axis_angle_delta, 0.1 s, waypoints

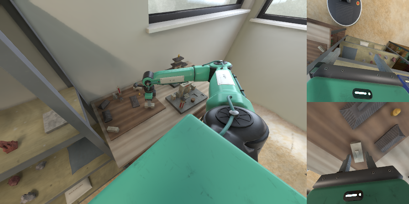R 511 -364 909, 0 0 -100, 71 -70 0, 44. L 316 279 1222, 0 0 -100, 0 100 0, 110. Base. Head -41 48. Camera 113 -52 1478, 50 -44 -75, -66 -75 0

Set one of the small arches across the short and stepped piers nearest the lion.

right position: 0.0 0.1 -2.3; rotation: 0.29 0.12 0.95 0.6
left position: 0.0 0.0 0.0; rotation: -0.14 -0.98 -0.10 0.2
base: 0.0 0.0 0.0
head: 0.2 0.0
